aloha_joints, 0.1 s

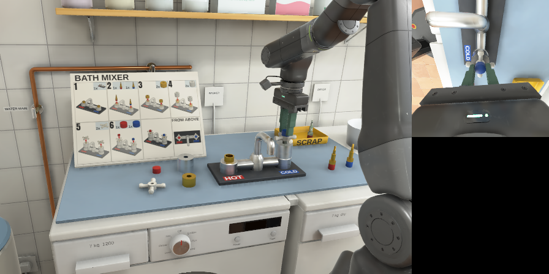R joints 34 28 83 0 69 88, 421 -322 142, 0 0 -100, 85 -53 0, 25. Torso joints 410. Base. Camera 71 589 471, 54 -76 -36, -81 -59 3
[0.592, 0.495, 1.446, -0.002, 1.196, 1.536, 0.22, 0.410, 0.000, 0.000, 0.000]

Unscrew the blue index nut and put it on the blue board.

[0.591, 0.500, 1.440, -0.001, 1.206, 1.065, 0.00, 0.410, 0.000, 0.000, 0.000]
